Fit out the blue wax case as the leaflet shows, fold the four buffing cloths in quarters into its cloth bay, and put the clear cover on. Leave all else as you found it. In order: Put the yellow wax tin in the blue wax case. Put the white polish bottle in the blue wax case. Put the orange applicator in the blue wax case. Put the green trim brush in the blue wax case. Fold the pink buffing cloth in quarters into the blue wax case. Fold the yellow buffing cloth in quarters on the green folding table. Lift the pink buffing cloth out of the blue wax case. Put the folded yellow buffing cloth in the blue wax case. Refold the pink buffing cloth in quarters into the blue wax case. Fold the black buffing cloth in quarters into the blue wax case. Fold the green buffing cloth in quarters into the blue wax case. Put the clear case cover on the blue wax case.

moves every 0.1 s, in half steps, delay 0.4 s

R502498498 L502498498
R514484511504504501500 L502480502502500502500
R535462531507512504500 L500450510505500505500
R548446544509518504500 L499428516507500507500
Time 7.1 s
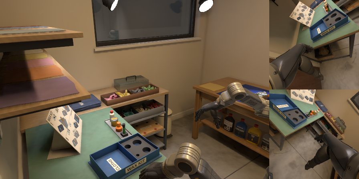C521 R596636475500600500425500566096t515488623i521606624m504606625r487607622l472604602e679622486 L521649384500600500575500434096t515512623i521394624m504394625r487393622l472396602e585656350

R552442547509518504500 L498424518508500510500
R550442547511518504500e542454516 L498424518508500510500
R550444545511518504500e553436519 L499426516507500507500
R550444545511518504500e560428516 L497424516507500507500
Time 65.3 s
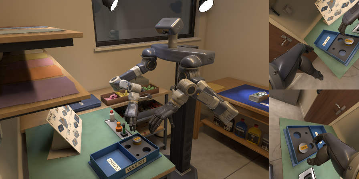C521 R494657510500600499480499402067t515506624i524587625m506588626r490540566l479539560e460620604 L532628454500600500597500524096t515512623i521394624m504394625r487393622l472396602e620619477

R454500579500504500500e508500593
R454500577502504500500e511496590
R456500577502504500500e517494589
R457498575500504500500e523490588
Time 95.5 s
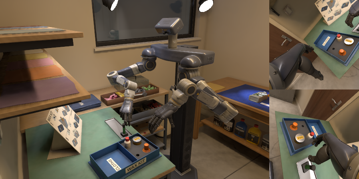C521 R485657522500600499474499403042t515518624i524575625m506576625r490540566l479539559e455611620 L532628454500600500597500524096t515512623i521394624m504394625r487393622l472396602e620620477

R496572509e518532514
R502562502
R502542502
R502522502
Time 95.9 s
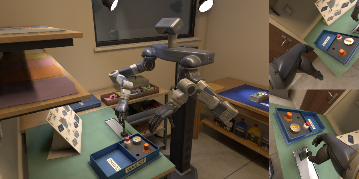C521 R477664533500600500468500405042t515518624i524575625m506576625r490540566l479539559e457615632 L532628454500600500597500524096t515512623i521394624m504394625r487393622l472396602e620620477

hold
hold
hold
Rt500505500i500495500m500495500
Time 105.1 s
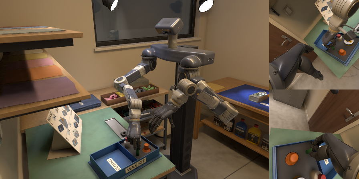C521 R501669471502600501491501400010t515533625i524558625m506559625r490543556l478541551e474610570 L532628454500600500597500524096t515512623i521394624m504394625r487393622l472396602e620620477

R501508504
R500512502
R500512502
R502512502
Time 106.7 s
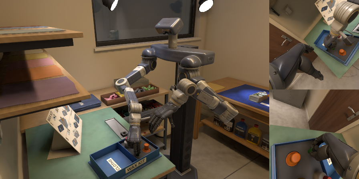C521 R501676470502600501492501400010t515533625i524558625m506559625r490543556l478541551e476613570 L532628454500600500597500524096t515512623i521394624m504394625r487393622l472396602e620620477

hold
hold
hold
hold
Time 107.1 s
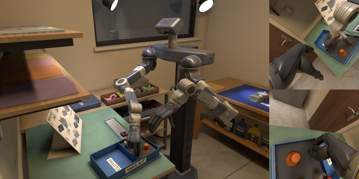C521 R501676470503600501492501400010t515533624i523558625m506558624r490543556l478541551e476613570 L532628454500600500597500524096t515512623i521394624m504394625r487393622l472396602e620620477

R499502504t502511497i499494498m500497499
R499500504t501504499i500498500m500499500
Rt500499500i500501500m500501500
Rt500498500i500502500m500502500
Rt500497500i500503500m500503500
Rt500496500i500504500m500504500
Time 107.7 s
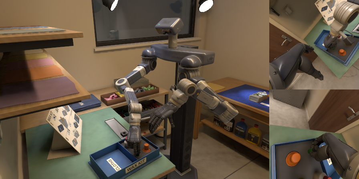C521 R501676470503600501492501400010t515533624i523558625m506559624r490543556l478541551e476613570 L532628454500600500597500524096t515512623i521394624m504394625r487393622l472396602e620620477

Rt500490500i500511500m500511500r500499502l501498502
Rt500492500i500510500r500498506l501498505
Rr500499505l501498505
Ri500503500m500503501r500499503
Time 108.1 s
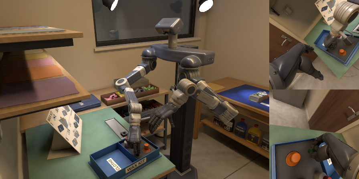C521 R501676470502600501492501400016t515530624i523561625m506561625r490543556l478541551e476613570 L532628454500600500597500524096t515512623i521394624m504394625r487393622l472396602e620620477

R502494502t500497500i500503500m500503501r500498503l500500502
R501476504t500489500i500511500m500511500r500498503l500500502e495484497
R499454504t500483500i500517500m500517500r500499503
R500430502l500500502
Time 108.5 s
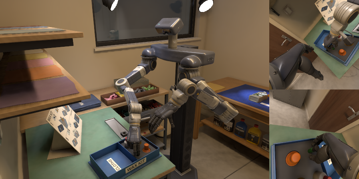C521 R501676470502600501492501400034t515522624i523571625m506571625r490541561l479539556e476613570 L532628454500600500597500524096t515512623i521394624m504394625r487393622l472396602e620620477

R501414504r500501502
R494414519500502500500e476462508
R485424536500506500500e467464520
R474448558500514500500e459478541
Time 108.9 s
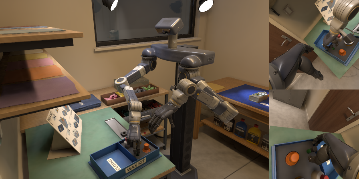C521 R501669470502600501491501400060t515509625i523585626m506585625r490539564l479539558e474609570 L532628454500600500597500523096t515512623i521394624m504394625r487393622l472396602e620620477

R466470577500518500500e457492555
R463482586502520500500e457500565
R463486586502520500500e463502566
R463488584500518500500e466502569
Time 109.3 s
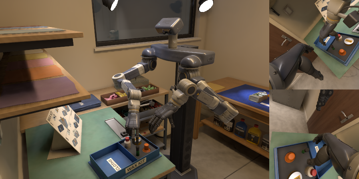C521 R499652475502600500488501401070t515504624i523589625m506589625r490540566l478539559e467602575 L532628454500600500597500524096t515512623i521394624m504394625r487393622l472396602e620619477

R463488584500518500500e470502571
R463486584502520500500e474500570
R461486584502520500500e480500569
R461486586502520500500e483500574
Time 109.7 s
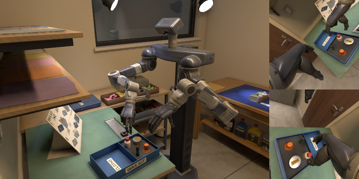C521 R489648495502600500472500404070t515504624i523589625m506589625r490540566l478539559e458602591 L532628454500600500597500523096t515512623i521394624m504394625r487393622l472396602e620620477

R460486588502520500500e486500579
R462486588502520500500e490498580
R463488586502520500500e495498578
R463488584502518500500e501498580
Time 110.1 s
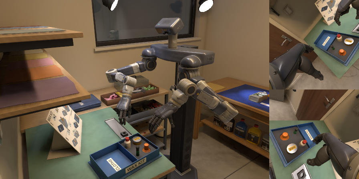C521 R481645514502600500458500409070t515504624i523589625m506589625r490540566l478539559e453603607 L532628454500600500597500523096t515512623i521394624m504394625r487393622l472396602e620619477

R463486584500518500500e508500583
R461486584500520500500e512496584
R463488584502520500500e516498583
R463486584502518500500e523496582
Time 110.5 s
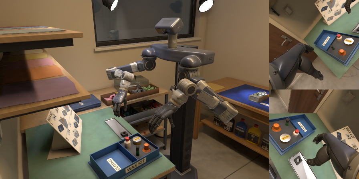C521 R473643530501600500446501416070t515504624i523589625m506589625r490540566l478539559e452603625 L532628454500600500597500524096t515512623i521394624m504394625r487393622l472396602e620620477

R463486584500518502500e530492583
R461486586500520502500
R463486586502520500500
R466488587502520500500
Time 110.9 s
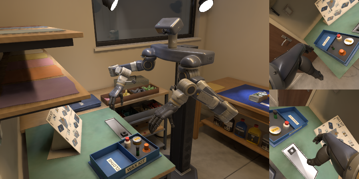C521 R465640548501600500434501425070t515504624i523589625m506589625r490540566l478539559e456602644 L532628454500600500597500524096t515512623i521394624m504394625r487393622l472396602e620620477

R473490586500522500500e555498574
R485492589500526500500e559496571
R494494593502530500500
R500496594502534500500
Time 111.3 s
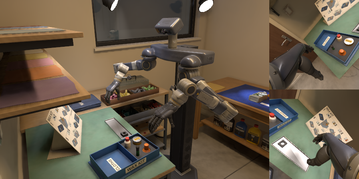C521 R456637569500600500423500437070t515504624i523589625m506589625r490540566l478539559e466602663 L532628454500600500597500524096t515512623i521394624m504394625r487393622l472396602e620620477

R504496595500534500500
R504496595500534500500e587502556
R504498595502532500500e590498548
R502498592502532498500e590502540
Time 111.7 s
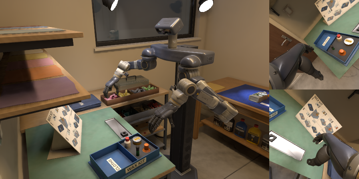C521 R453635586500600500412500452070t515504624i523589625m506589625r490540566l478539559e480603678 L532628454500600500597500524096t515512623i521394624m504394625r487393622l472396602e620620477

R503498588500530498500e589512526
R501496569500524500500e565564499
R501496549502518502500e535630456
R502498541502514500500e520640431
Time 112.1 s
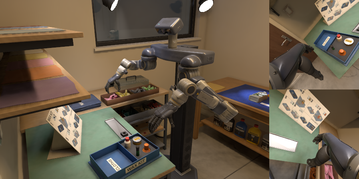C521 R454635606500600500403500476070t515504624i523589625m506589625r490540566l478539559e501604688 L532628454500600500597500523096t515512623i521394624m504394625r487393622l472396602e620619477

R502500541500514498500e516610432
R502500551502518498500e512592431
R504498572502526500500e515586422
R505498589500532500500e517572424
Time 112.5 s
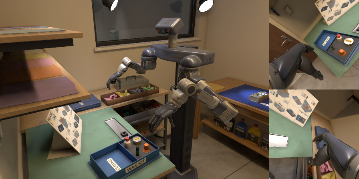C521 R454634621499600500400499494070t515504624i523589625m506589625r490540566l478539559e512625682 L532628454500600500597500524096t515512623i521394624m504394625r487393622l472396602e620619477

R503500596500532498500e510550441
R503500596502532498500e504530460
R502498592502532500500e501518474
R502496592502532500500e499510485
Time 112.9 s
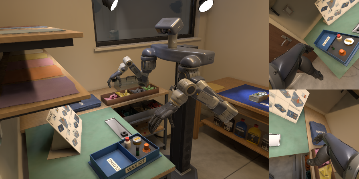C521 R454634636499600499401499513070t515504624i523589625m506589625r490540566l478539559e516644666 L532628454500600500597500524096t515512623i521394624m504394625r487393622l472396602e620620477

R504496595502534500500e495504493
R503498586502530500500e491502494
R501498565502522500500e487502493
R500498543502514500500e487500493
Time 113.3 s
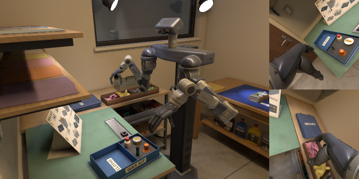C521 R455634654500600499406500533070t515504624i523589625m506589625r490540566l478539559e517648659 L532628454500600500597500524096t515512623i521394624m504394625r487393622l472396602e619620477

Re493498495
R501500504500502500500
hold
hold
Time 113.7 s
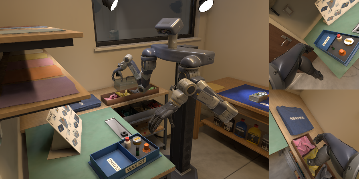C521 R455633670500600500414500551070t515504624i523589625m506589625r490540566l478539559e515649658 L532628454500600500597500524096t515512623i521394624m504394625r487393622l472396602e619620476

hold
hold
hold
hold
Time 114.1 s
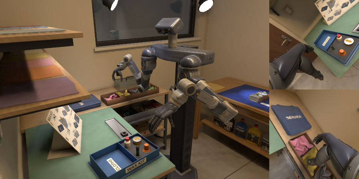C521 R455633671500600500415500552070t515504624i523589625m506589625r490540566l478539559e515649657 L532628454500600500597500524096t515512623i521394624m504394625r487393622l472396602e619620477

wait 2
R495512505t500503500i500498500m500498500e497508485
R486526511500498500500t500506500i500495500m500495500e496516469
R477540516500496500500e495522454
R472548517500496500500t500505500i500495500m500495500e496524446
R470554519500496500500i500498500m500498500e496522446
R467556520502496500500t501508500i500496500m500496499r500500498l501500499e497518453
R467556520502494500500t500502500i500499500m500499500r499500500l500500501e503512466
